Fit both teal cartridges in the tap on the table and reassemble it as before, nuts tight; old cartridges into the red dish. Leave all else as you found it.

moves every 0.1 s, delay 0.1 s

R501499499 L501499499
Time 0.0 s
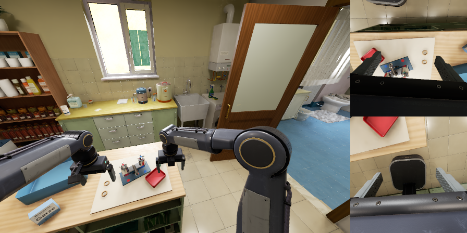C531 R492635347500600500599500514110e546546299 L416624325500600500401500486110e416542250

B505499499
B518497495
B533495492
B542494490
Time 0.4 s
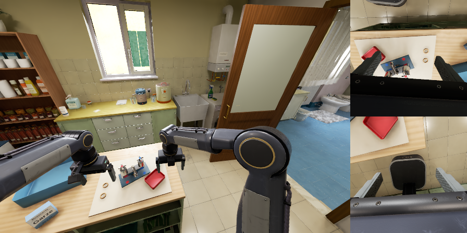C530 R493635348500600500599500514110e546546299 L416624326500600500401500486110e416542250

B539494490
B527495493
B511498497
R500497494
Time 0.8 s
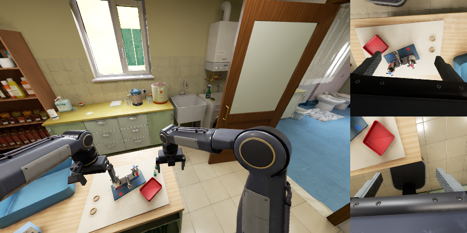C531 R493636347500600499599500514110e546546296 L416624324500600499401500486110e416542248

hold
hold
hold
hold
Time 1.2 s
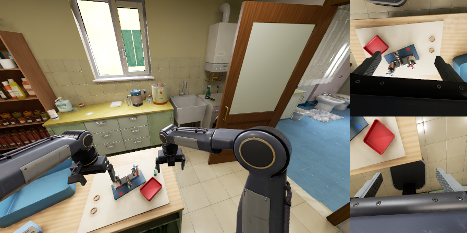C531 R492635348500600500599500514110e546546299 L416624325500600500401500486110e416542250

hold
R501499498
hold
hold
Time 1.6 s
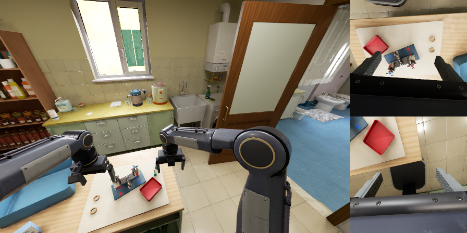C531 R492635347500600500599500514110e546546299 L416624325500600500401500486110e416542251

R492505500503498502460 L499505505500505500460
R482510501507495503460 L497511510500510500460
R472516502511493505460 L495517515500515500460
R466519503513491506500 L494520518500518500500
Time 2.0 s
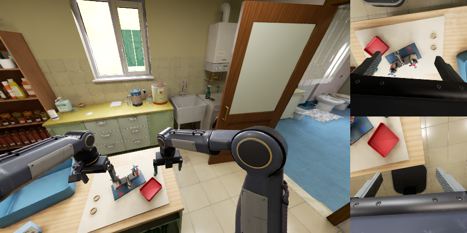C531 R487638348497600506598502518110e544547299 L415627328500600499400500496110e416542254

R465520504514491506500 L493521520500519500460
R464520504514490507460 L493522521501520500471
R464519503514490507460 L494521520501519500500
R463519503515490507467 L494521520501519501500
